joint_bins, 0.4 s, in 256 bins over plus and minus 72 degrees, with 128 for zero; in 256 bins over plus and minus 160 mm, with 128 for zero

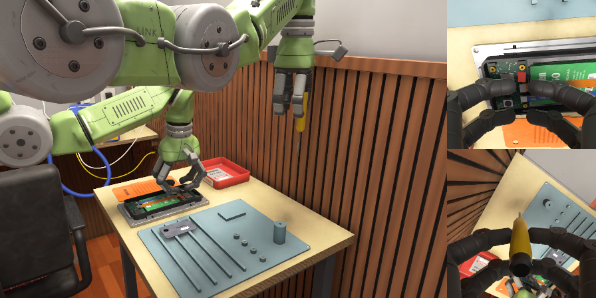R joints -12 36 36 46 105 165 -91, 627 -86 1061, 0 0 -100, -89 -46 0, 11, tips 19 -14 130, 18 13 131, -18 6 130, -18 -6 130. L joints -11 7 16 84 122 136 124, 506 148 854, 3 12 -99, -97 23 0, 11, tips 18 13 130, 18 -13 131, -18 -14 130, -18 14 131. Torso joints 769. Base. Camera 116 -478 1218, 61 72 -34, 76 -65 0

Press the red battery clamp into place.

128 128 128 128 128 128 128 0 128 128 128 128 128 128 128 128 128 128 128 128 128 129 125 127 132 122 132 22 128 128 128 128 128 128 128 128 128 128 128 128 128 128 128 128
